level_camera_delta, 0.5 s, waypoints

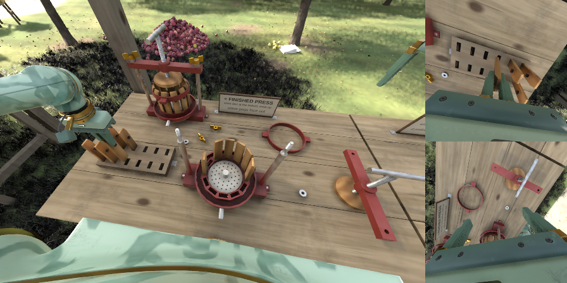R 441 196 270, 0 100 0, 43 0 -90, 110. L -348 395 287, 0 100 0, -100 0 7, 11. Base. Head 9 54. Camera 1369, 0 81 59, 100 0 0

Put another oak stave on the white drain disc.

R500500500 L606448503500410500489 B500500500 E499500
